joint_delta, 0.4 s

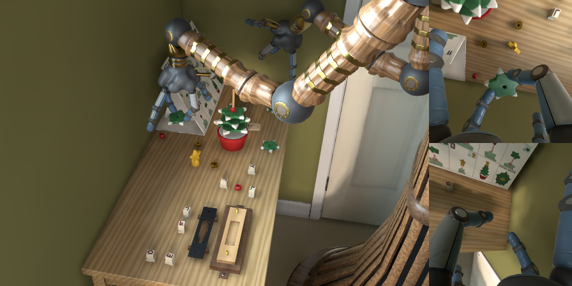R joints 20 -11 -1 121 0 -71 89, 587 -418 206, 59 -21 -78, -32 -95 1, 47, tips 0 -33 179, 144 0 160, 0 33 179, -146 0 157. L joints -15 27 -1 78 0 -104 -3, 715 59 182, 2 1 -100, -94 33 -2, 42, tips 0 31 179, 126 0 172, 0 -31 178, -125 0 172. Torso joints 596. Base. Camera 68 1177 1034, 34 -72 -60, -91 -42 0

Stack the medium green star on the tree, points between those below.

R500500500500500500500501t500500500i503500497m500500500r500500500 L466489471603508401478485t500496498i501500500m500506498r500500500 B500500500
